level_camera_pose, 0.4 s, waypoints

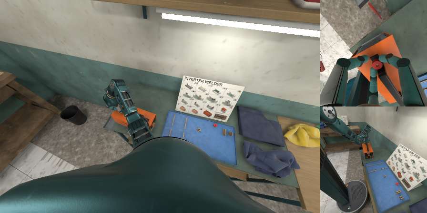R -298 655 398, 0 100 0, 99 0 13, 31, tips 0 -23 153, 21 12 152, -21 12 153. Base. Camera 804, 0 84 54, 100 0 0
R425664349500600500599500513031t500500500i500500500m500500500 B500500500

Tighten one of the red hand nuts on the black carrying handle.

R426664351500600500581500441014t500508496i492495496m510495495
